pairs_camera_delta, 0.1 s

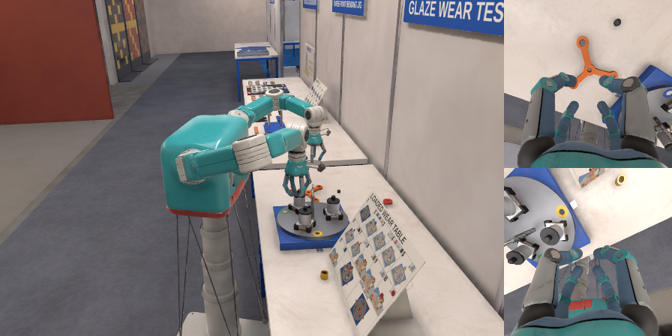R 159 85 1447, 4 92 38, -95 16 -28, 26, tips 0 -20 123, 20 0 123, 0 20 123, -20 0 123. L 289 -49 1944, 3 92 39, 97 7 -24, 47, tips 0 30 123, 30 0 123, 0 -30 123, -30 0 123. Base. Camera 897, -4 -92 -38

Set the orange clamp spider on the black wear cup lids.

R: position x=-22 y=-7 z=-58 rotation rx=-0.1 ry=-0.2 rz=+0.5 grip=+1 thumb thumb_x=+0 thumb_y=+0 thumb_z=+0 index index_x=+0 index_y=+0 index_z=+0 middle middle_x=+0 middle_y=+0 middle_z=+0 ring ring_x=+0 ring_y=+0 ring_z=+0 | L: position x=+11 y=+51 z=+27 rotation rx=-0.1 ry=-6.0 rz=-3.0 grip=+1 thumb thumb_x=+0 thumb_y=+0 thumb_z=+0 index index_x=+0 index_y=+0 index_z=+0 middle middle_x=+0 middle_y=+0 middle_z=+0 ring ring_x=+0 ring_y=+0 ring_z=+0
